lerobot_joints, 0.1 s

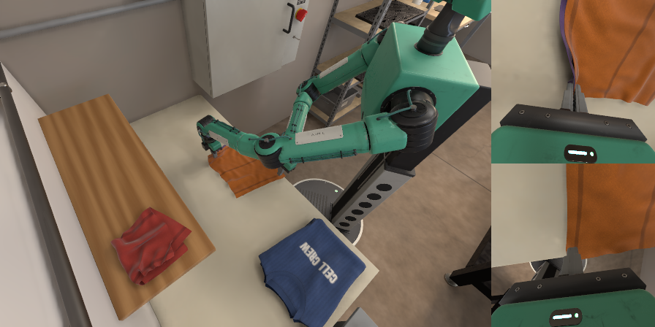R joints 42 0 -89 89 40 -86 33, 374 149 817, 3 5 -100, 82 -57 -1, 0. L joints 64 12 -84 40 76 -75 -96, 720 157 830, -10 -1 -99, -82 57 8, 3. Torso joints 781. Base. Camera 405 824 1776, 13 -57 -81, -96 -29 5
{"right_j1.pos": 41.9, "right_j2.pos": 0.4, "right_j3.pos": -88.8, "right_j4.pos": 88.8, "right_j5.pos": 40.1, "right_j6.pos": -86.5, "right_j7.pos": 32.8, "right_grip.pos": 0, "left_j1.pos": 63.7, "left_j2.pos": 12.0, "left_j3.pos": -84.0, "left_j4.pos": 40.1, "left_j5.pos": 76.0, "left_j6.pos": -75.5, "left_j7.pos": -96.0, "left_grip.pos": 3, "t1.pos": 780.7, "forward.pos": 0.0, "left.pos": 0.0, "turn_left.pos": 0.0}

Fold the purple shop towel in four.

{"right_j1.pos": 43.7, "right_j2.pos": 3.3, "right_j3.pos": -86.7, "right_j4.pos": 89.5, "right_j5.pos": 42.1, "right_j6.pos": -86.0, "right_j7.pos": 29.8, "right_grip.pos": 0, "left_j1.pos": 63.7, "left_j2.pos": 11.9, "left_j3.pos": -84.0, "left_j4.pos": 40.0, "left_j5.pos": 76.0, "left_j6.pos": -75.5, "left_j7.pos": -96.1, "left_grip.pos": 0, "t1.pos": 780.8, "forward.pos": 0.2, "left.pos": -0.2, "turn_left.pos": 0.0}
